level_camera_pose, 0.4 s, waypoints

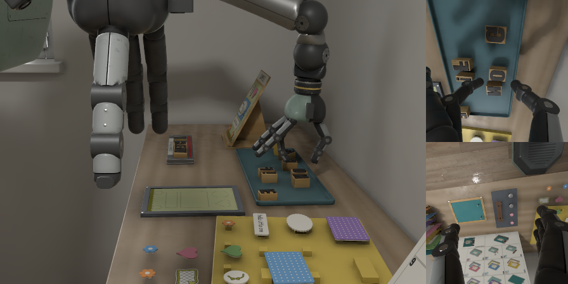R -73 107 404, 0 100 0, -1 0 100, 126, tips 0 -75 145, 23 74 147, 0 74 147, -23 74 147. L 204 335 1111, -4 100 1, 100 4 2, 46, tips 0 33 145, 23 -103 129, 0 -31 147, -23 -101 131. Base. Camera 398, 0 26 96, 100 -1 0
R482527351500600500499500600126t500500500i500500500m500500500r500500500 L551584528496600501600504502046t500500500i500500500m500500500r500500500 B500500500

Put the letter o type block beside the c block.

L551588528495600501600505502046r500498498
